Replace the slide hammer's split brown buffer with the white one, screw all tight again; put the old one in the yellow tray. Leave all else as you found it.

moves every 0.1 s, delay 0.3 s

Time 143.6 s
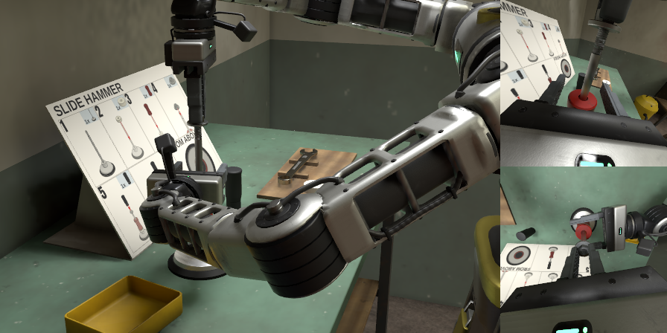C520 R478569505500600500487500401018e530528553 L478593512516503599599500484070e510573400

R525524535500527500500 L500516500490500502500
R521540529500527499500 L501528500483500503500e491480502
R516552522500527499500 L499533499481500503500e490478505
R512558518500527500500 L499532498483500503500e491483507
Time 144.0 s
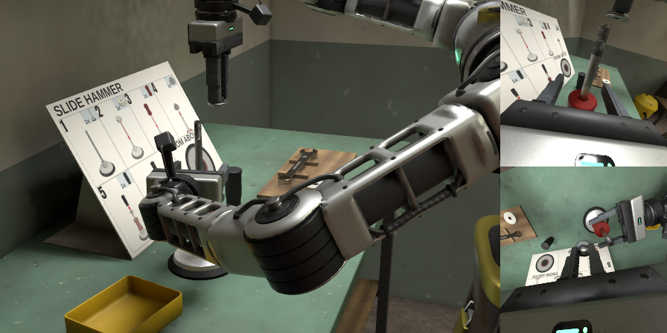C520 R487566519499600500460500409018e537526569 L478594512516506599599500484070e509573400

R511561517500527500500 L499523499490500502500
R512560516499527500500 L500512500
R511559514500524500500 L501506500499500500500
R508557512500520500500
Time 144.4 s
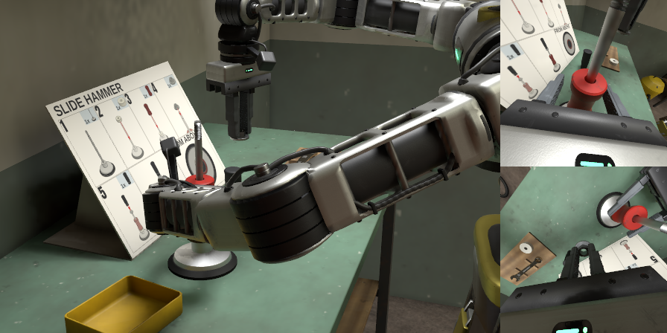C520 R495588529500600501426500433018e545536581 L478607511515531594599500484070e505565402

R505554508500514500500
R503548505500508500500
R502538502500504501500
R501528501500501501500
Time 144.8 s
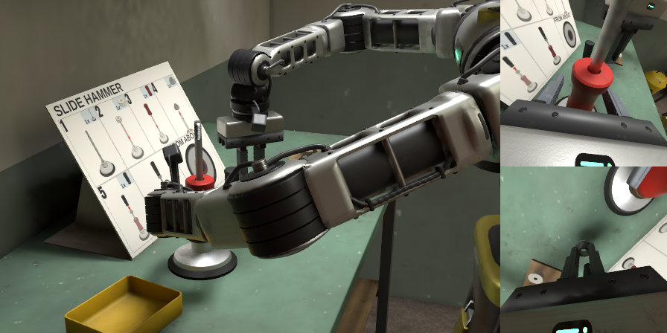C520 R499614536500600500407500464018e550549585 L478610511515534593599500484070e505565403

R500516500
R500507500
R500502500
hold
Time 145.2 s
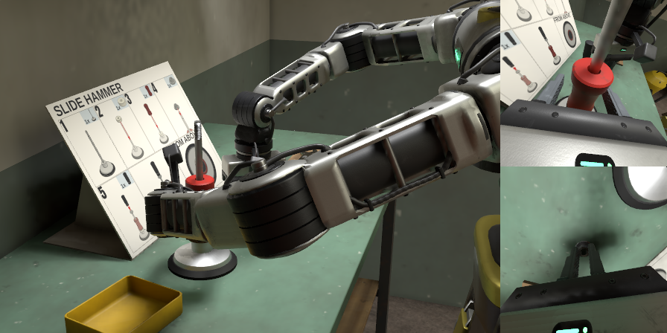C520 R500632537500600500404500472018e551557584 L478610511515534593599500484070e505565403

hold
R500502500500500500540 L500500500500500500460
L500500499500500500460
R500499500 L500500499500500500474
